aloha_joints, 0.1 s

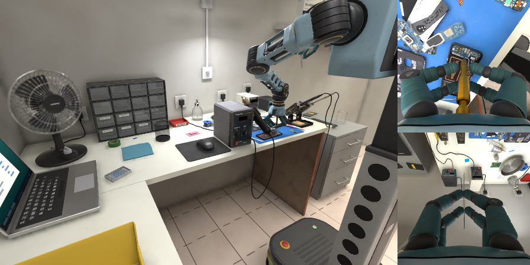R joints 117 68 -101 133 75 -78 -24, 473 -220 1169, 57 0 -82, 0 100 0, 0, tips 19 -7 130, 19 6 130, -19 9 130, -19 -7 131. L joints 69 7 -113 75 -106 61 -83, 414 -4 788, 0 -1 -100, -93 -36 0, 13, tips 19 15 109, 19 -15 109, -19 -14 108, -19 14 108. Torso joints 784. Base. Camera -331 857 1214, 82 -42 -39, -46 -89 -2
[1.203, 0.130, -1.971, 1.312, -1.851, 1.059, -1.443, 0.12, 0.019, 0.015, 0.109, 0.019, -0.015, 0.109, -0.019, -0.014, 0.108, -0.019, 0.014, 0.108, 2.040, 1.187, -1.770, 2.316, 1.303, -1.366, -0.411, 0.00, 0.019, -0.007, 0.130, 0.019, 0.006, 0.130, -0.019, 0.009, 0.130, -0.019, -0.007, 0.131, 0.784, 0.000, 0.000, 0.000]

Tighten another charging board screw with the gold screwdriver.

[1.154, 0.126, -1.918, 1.319, -1.908, 1.106, -0.754, 0.12, 0.019, 0.015, 0.109, 0.019, -0.015, 0.110, -0.019, -0.014, 0.109, -0.019, 0.014, 0.108, 2.040, 1.186, -1.770, 2.315, 1.304, -1.366, -0.412, 0.00, 0.019, -0.005, 0.129, 0.019, 0.003, 0.129, -0.019, 0.004, 0.129, -0.019, -0.003, 0.129, 0.784, 0.000, 0.000, 0.000]
